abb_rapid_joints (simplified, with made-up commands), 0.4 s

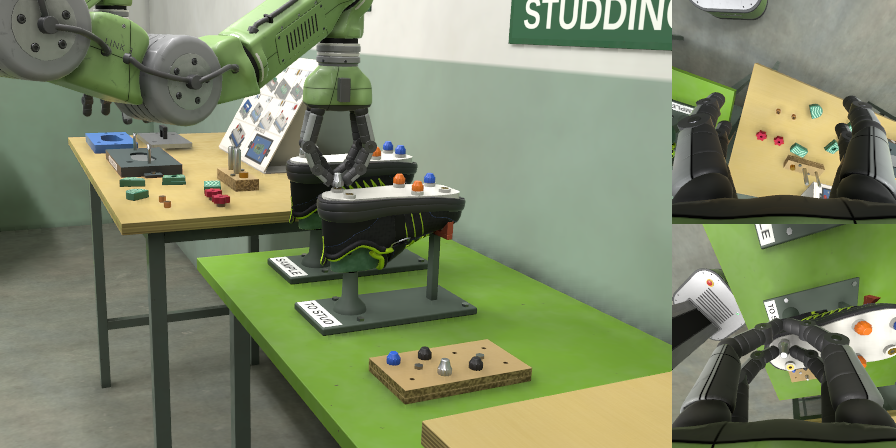R joints -5 7 52 59 104 165 142, 548 -157 963, 0 0 -100, 84 -54 0, 0, tips 18 -7 146, 18 6 146, -18 14 146, -18 -14 146. L joints 21 -9 83 45 105 165 -6, 483 351 1006, 0 0 -100, 0 100 0, 126, tips 18 74 147, 18 -74 147, -18 -74 147, -18 74 147. Torso joints 738. Base. Camera -193 -936 1159, 67 70 -24, 73 -69 2
T_ROB_R: MoveAbsJ [-4.9,6.9,52.3,59.0,104.4,165.3,141.6], v10, fine, tool0;
T_ROB_R: g_MoveTo 0.0;
T_ROB_R: Set_thumb [18.4,-7.0,145.8];
T_ROB_R: Set_index [18.4,6.2,145.7];
T_ROB_R: Set_middle [-18.4,13.7,146.2];
T_ROB_R: Set_ring [-18.4,-13.7,146.4];
T_ROB_L: MoveAbsJ [20.8,-9.2,82.7,44.8,104.7,165.1,-5.9], v10, fine, tool0;
T_ROB_L: g_MoveTo 126.1;
T_ROB_L: Set_thumb [18.4,74.0,146.6];
T_ROB_L: Set_index [18.4,-74.1,146.5];
T_ROB_L: Set_middle [-18.4,-74.1,146.5];
T_ROB_L: Set_ring [-18.4,74.1,146.5];
Set_torso [738.4];
Set_base [0.0,0.0,0.0];

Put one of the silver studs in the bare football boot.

T_ROB_R: MoveAbsJ [-4.9,6.8,51.9,59.5,104.8,165.2,141.8], v10, fine, tool0;
T_ROB_R: g_MoveTo 39.8;
T_ROB_R: Set_thumb [18.4,-36.9,150.3];
T_ROB_R: Set_index [18.4,25.0,150.3];
T_ROB_R: Set_middle [-18.4,22.1,145.7];
T_ROB_R: Set_ring [-18.4,-21.9,145.9];
T_ROB_L: MoveAbsJ [20.8,-9.4,82.9,44.9,104.7,165.1,-6.0], v10, fine, tool0;
Set_base [0.0,0.1,0.0];
